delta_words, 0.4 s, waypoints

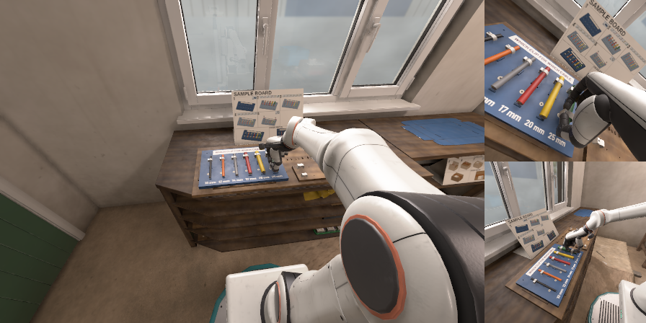R 138 520 551, 0 100 -1, -13 1 99, 1, tips 25 50 154, 26 81 157, 9 64 89, -14 60 79, -31 59 72. Base. Head -7 42. Camera 578, 0 67 74, 100 0 0

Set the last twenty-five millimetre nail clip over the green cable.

R down 3 tipaway 0 close 1t501505498i501496498m500500500r500500500l501500500 B500500500 E500496
